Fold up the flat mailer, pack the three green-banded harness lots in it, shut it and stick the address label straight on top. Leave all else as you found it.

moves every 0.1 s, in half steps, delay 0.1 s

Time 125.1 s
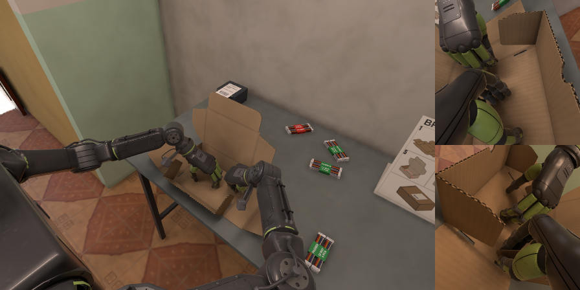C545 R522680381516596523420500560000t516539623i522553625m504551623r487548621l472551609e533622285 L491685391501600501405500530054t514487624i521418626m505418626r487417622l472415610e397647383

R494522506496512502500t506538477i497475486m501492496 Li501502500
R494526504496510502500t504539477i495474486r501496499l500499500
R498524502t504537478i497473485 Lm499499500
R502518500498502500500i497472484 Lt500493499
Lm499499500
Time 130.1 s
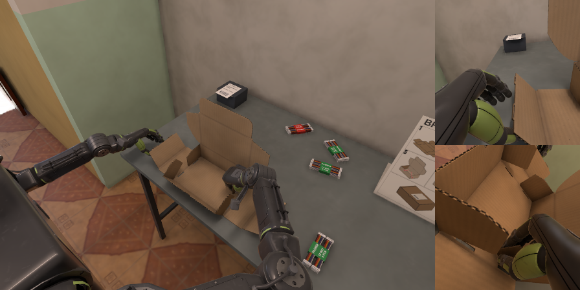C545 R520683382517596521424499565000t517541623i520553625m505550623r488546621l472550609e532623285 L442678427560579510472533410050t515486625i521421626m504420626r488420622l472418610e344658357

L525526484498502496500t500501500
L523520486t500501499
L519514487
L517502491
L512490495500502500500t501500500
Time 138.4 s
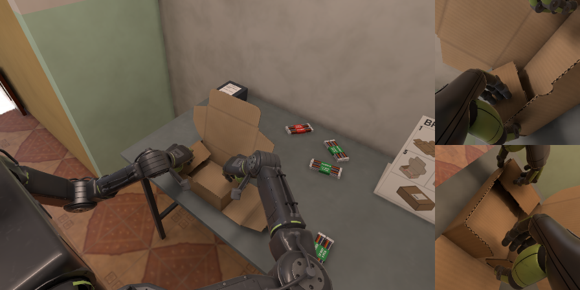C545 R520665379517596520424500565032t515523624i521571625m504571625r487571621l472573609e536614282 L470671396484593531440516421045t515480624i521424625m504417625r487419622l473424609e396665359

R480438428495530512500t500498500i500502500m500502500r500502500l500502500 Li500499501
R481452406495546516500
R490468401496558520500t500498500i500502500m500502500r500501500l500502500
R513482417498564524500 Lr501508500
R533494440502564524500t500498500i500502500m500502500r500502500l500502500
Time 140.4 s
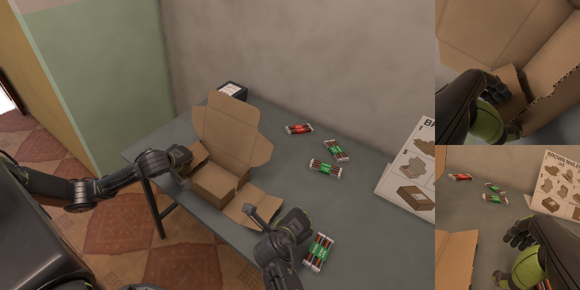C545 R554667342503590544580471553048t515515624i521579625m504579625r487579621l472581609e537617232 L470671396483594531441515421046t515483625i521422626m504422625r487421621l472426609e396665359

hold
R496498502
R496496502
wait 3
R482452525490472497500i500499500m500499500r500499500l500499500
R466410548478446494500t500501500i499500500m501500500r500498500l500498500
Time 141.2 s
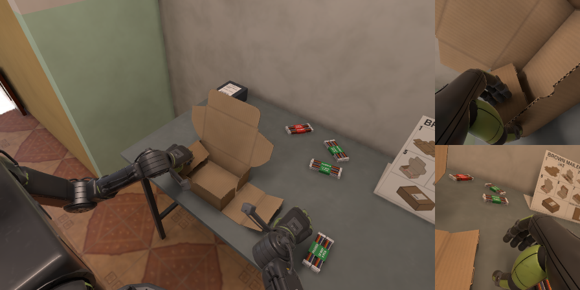C545 R553666342503590544580471553048t515515624i521579625m504579625r487579621l472581609e537617233 L470671396483594531441515421046t515483625i521422626m504422625r487421621l472426609e396665359

R459416557477434490500t501506500i499498500m500499500
R455454559481434488500t500501500i500500501e518462552
R457478557483434485500t500505500i500497500m500498500
R458488555483432483500t500499500i501500500m501500500r500499500l500499500
R454494555484432479500t500504500i500498500m500499500
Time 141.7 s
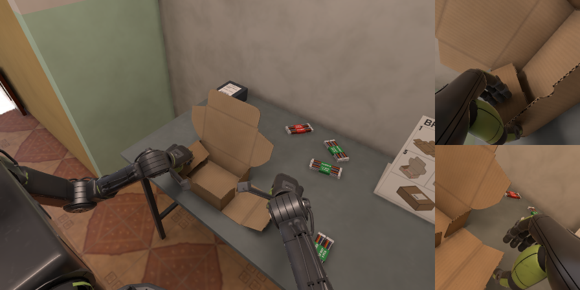C545 R543651355493597525536479591044t515518624i521578626m504577625r487578621l472579609e542606245 L470671396483594531441515421046t515483625i521422626m504422625r487421621l472426609e396665359

R454494555488432477500t500499500r500498500l500498500
R452496554490432477500t500504500i500497500m500498500
R454496555492432475500t500499500i500499500m500500501r500498500
R454498553496434476500i500499500m500498500
R452502552500434478500t500499500i500499500m500499500l500499500
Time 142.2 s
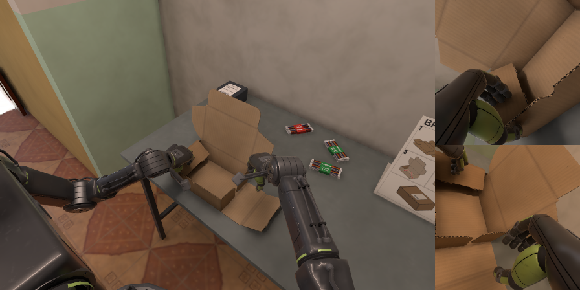C545 R531651370505599511466491594040t515521624i521575625m504576626r487575621l472577609e541605271 L470671396483594531441515421046t515483625i521422626m504422625r487421621l472426609e396665359

R450522554504430476500m500498500
R452544552506430474500r500498500l500498500e470524576
R467556538506448480500t500505499i500497499m500498499e474528554
R486556521505472490500t500502500i500497500m500497500r500498500l500498500e482530527
R497556508504488496500t500504500i500497500m500498500e489530511
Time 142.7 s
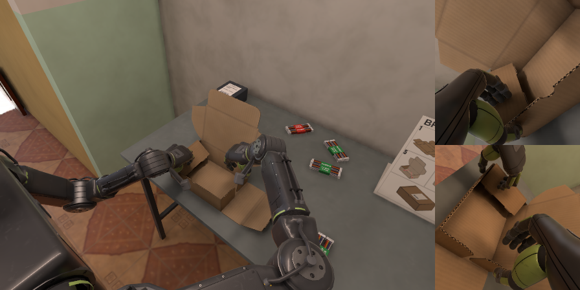C545 R521660383516597520422500562036t515522624i521572625m504573625r487573621l472576609e535612287 L470671396483594531441515421046t515483625i521422626m504422625r487421621l472426609e396665359

R502550506504494498500i500497500m500496500r500497500l500496500
R502546506502496498500t500504500i500498500m500499500
R500540504502496498500t500503500i500496500m500495500r500496500l500495500
R500534502i500499500m500499500r500496500
R498528500502498498500t500508498i500496499m500497499r500494500l500495500
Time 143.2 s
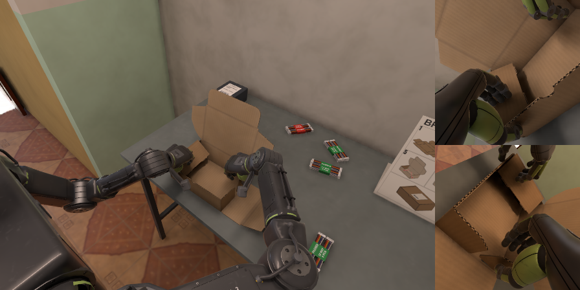C545 R522672385516596523419500558028t515526624i521569625m504570625r487570621l472571609e533617288 L470671396483594531441515421046t515483625i521422626m504422625r487421621l472426609e396665359

R498516502t500504500i500496500m500495500l500495500
Rr500495500l500495500
Rt500501501i500497500m500496500r500495500l501495500
Rt500502500i500496500m500495500r500495500l501495500
R498498500t500504500i500496500m500495500r500495500l500496500
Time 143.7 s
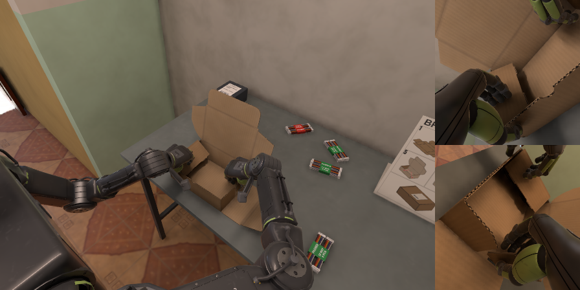C545 R522676385517596524418500557018t515531624i521564625m504563625r487562622l472564609e532619289 L470671396483594531441515421046t515483625i521422626m504422625r487421621l472426609e396665359

Rt500504500i500496500m500495500r500495500l500496500
Rt500504500i500496500m500495500r500495500l500496500
Rt500504500i500496500m500495500r500495500l500496500
Rt500504500i500496500m500495500r500495500l500496500
Rt500504500i500495500m500495500l500496500
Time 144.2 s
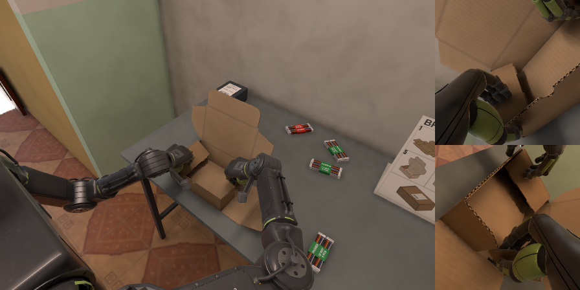C545 R522676385517596524418500557006t515536624i521557625m504556625r487554622l472557609e532619288 L470671396483594531441515421046t515483625i521422626m504422625r487421621l472426609e396665359

Rt500505500i500495500
Rt500501500i500498500m500499500r500498500l500497500
Rt500507497i500498498m500499498r500497500l500497500
Rt501514495i499495497m500497498
Rt502518493i499492497m500496498
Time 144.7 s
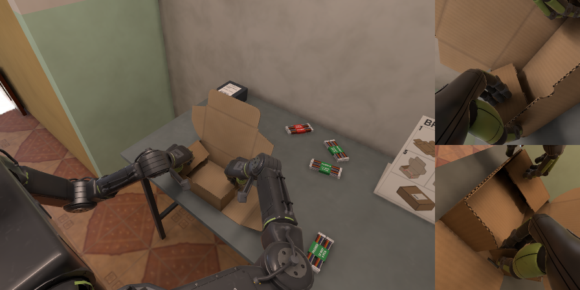C545 R522676385517596524418500558000t515539624i521554625m504552625r487549622l472551609e532619288 L470671396483594531441515421046t515483625i521422626m504422625r487421621l472426609e396665359

Rt502516494i499492497r501497499
Ri499491497m501495498r501496498l500499500
Rt501515494
hold
R498498498
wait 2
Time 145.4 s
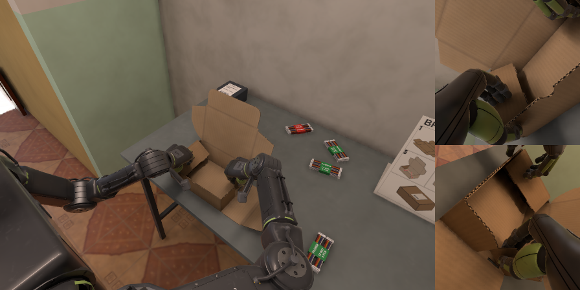C545 R522676385517596524418500557000t515540624i520554625m505552625r487549622l472550609e532619288 L470671396483594531441515421046t515483625i521422626m504422625r487421621l472426609e396665359

hold
L490512503502502478500t500500499r501506500l500499500
L488504503509508457500t500502500i500498500m500498500r501502501l500495500
R494502500 L486496503508514446500t500506500i500494500m500494500r500494501l500490500
R492508499498500502500 L486490503504518448500t500507500i500493500m500493500r500492500l500489500
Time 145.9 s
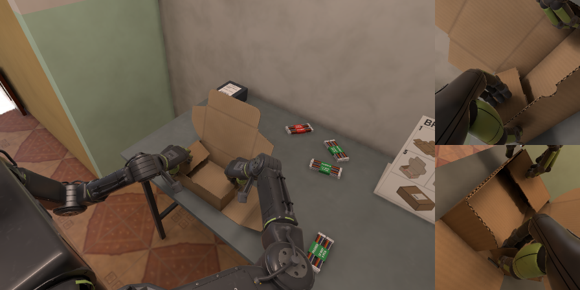C545 R522677385517596524418500557000t515540624i520554625m505552625r487548622l472550609e532620288 L470671396508593537442534426051t515486625i521420626m504420625r488421622l472420609e383668356

R492512497 L490492499501514466500t500506500m500494500r500492500
R494514496 Lt500504500r500497500
R494516496 L500498500498500496500m501498500r500499500l500499500
R494516496i500490496
Lm500501500
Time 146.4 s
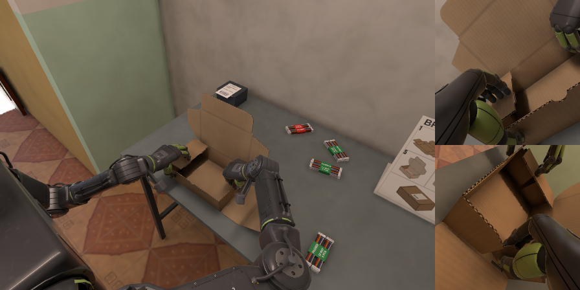C545 R520679384516596523418499557000t516540624i520555626m505551625r487547621l472550609e532621288 L469670396524590537443543430064t515493625i521415626m504414625r488414622l472413609e374668355

Lt500496500i500501500r500505500l500505500
Lt501489500i500505500m500503500
Lt501483499i500508500m500504500
R500504496498500500500
Rr501500500 Lt500491499i500506499m500505499r500505500l500504500
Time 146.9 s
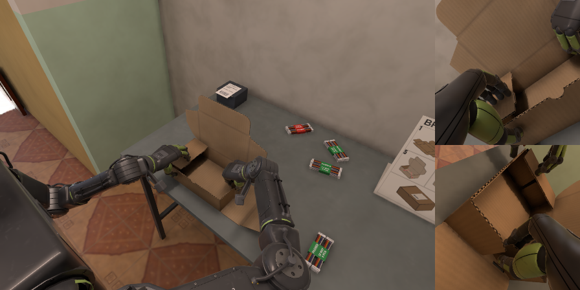C545 R520680384516596523418500557000t516540624i520555626m505551625r487547621l472550609e532621288 L469670397524590536443543430047t515482624i521421626m504417625r488419622l472418609e374668355

R498504498 L498496498t500497499i500505499m500506499r500507500l500507500
R498504498 Lt500498500m500505500r500508500l500507500
Lt500499500l500505500
Lt500500501m500502500r500503500
Lm500502500r500502500l500502500
